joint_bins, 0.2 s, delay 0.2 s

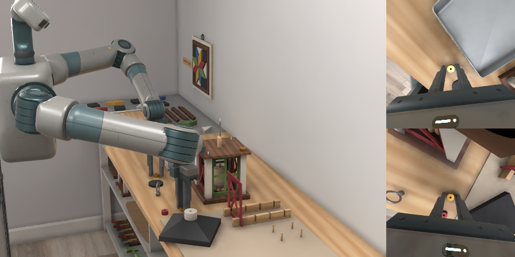R joints 81 31 -103 109 -104 76 -118, 539 -123 14, 0 -1 -100, 31 -95 1, 32. L joints 96 38 -124 117 79 -61 142, 510 199 15, 1 0 -100, 87 -49 0, 31. Torso joints 734. Base. Camera 89 -1940 918, 25 92 -31, 97 -26 -1

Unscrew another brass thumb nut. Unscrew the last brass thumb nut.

138 130 134 134 139 136 136 63 138 130 132 133 139 122 112 63 128 128 128 128
